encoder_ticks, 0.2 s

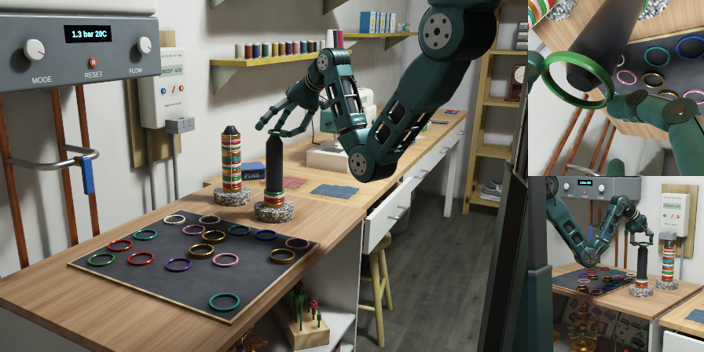R joints 45 27 126 2 -101 -142, 455 -280 252, 49 10 -87, -32 94 -8, 87, tips 0 -70 153, 1 0 145, -73 42 153. Torso joints 684. Base. Camera 224 960 523, 21 -93 -30, -98 -22 0
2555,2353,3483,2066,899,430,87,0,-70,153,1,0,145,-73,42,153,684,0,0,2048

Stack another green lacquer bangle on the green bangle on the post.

2544,2351,3483,2052,904,426,72,0,-55,155,-6,-4,140,-73,42,153,684,0,0,2048
